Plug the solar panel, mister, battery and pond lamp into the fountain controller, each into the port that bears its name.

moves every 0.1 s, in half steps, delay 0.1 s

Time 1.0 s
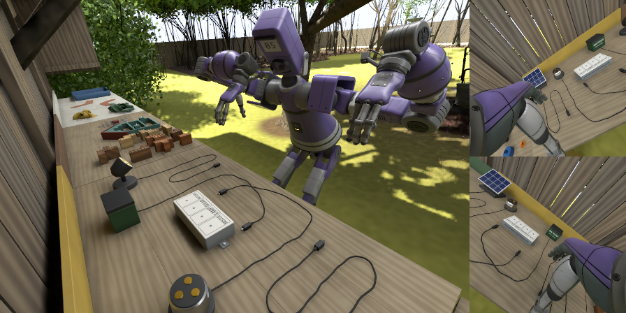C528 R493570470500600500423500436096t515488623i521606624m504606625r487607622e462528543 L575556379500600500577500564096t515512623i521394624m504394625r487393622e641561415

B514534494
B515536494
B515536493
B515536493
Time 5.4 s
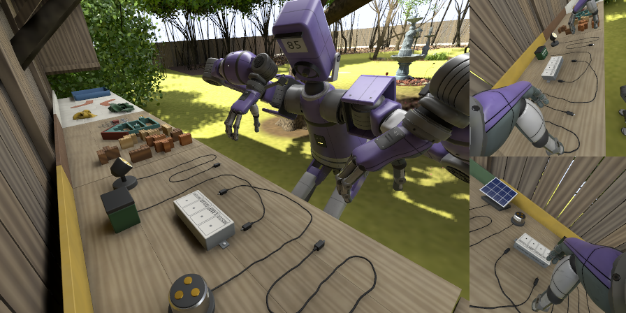C528 R504570430500600500420500440077t515500624i521592626m504593625r488594622e477528504 L562572344520597511596483479078t515500624i521408626m504407625r488406622e624568357

Rt500513500i500489500m500488500r500488500 L475530513508538467500t500487500i500511500m500512500r500512500e455450492
Rt500512500i500488500m500488500r500488500 L477532512509536469500t500488500i500512500m500512500r500512500e457446495
Rt500510500i500488500m500488500r500488500 L474536511511538469500t500490500i500512500m500512500r500512500e449442497
Rt500509500i500488500m500488500r500488500e498502501 L472538512512540467500t500491500i500512500m500512500r500512500e436442502
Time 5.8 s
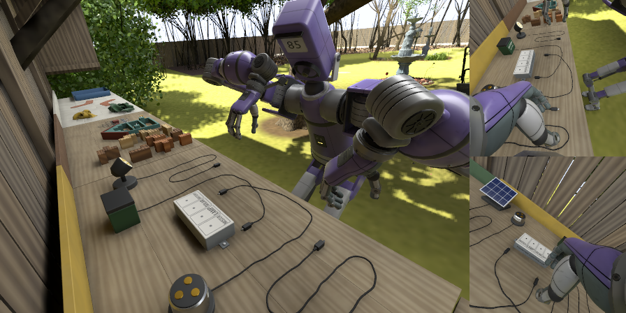C528 R504570430500600500420500440047t515516624i521578626m504578625r488579622e477528504 L557579347547588507577462449047t515484624i521422626m504422625r488422622e612558354

Rt500509500i500494500m500495500r500495500e498500501 L470546516516542465500t500491500i500506500m500505500r500505500e415446510
Rt500503500i500495500m500495500r500495500 L465558520521546462500t500497500i500505500m500505500r500504500e390450518
Rt500503500i500498500r500498500 L463570519526542471500t500497500r500502500e390482523
Rt500504499i500495499m500497499 L460580518533534485500t500496499i500505499m500503499e400516525
